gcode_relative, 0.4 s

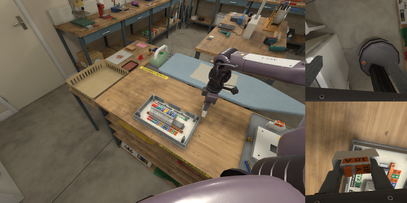R 457 -465 1031, 0 0 -100, -77 64 1, 44. L 367 430 1221, 0 0 -100, 22 -98 0, 110. Base. Head -21 49. Camera 127 -28 1592, 62 -23 -75, -35 -94 0

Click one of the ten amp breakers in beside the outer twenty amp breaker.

T1 G91 G1 X0.0 Y0.0 Z0.0 A0.0 B0.0 C0.0 S34.2
M100 (base) -15.6 -22.8 8.2
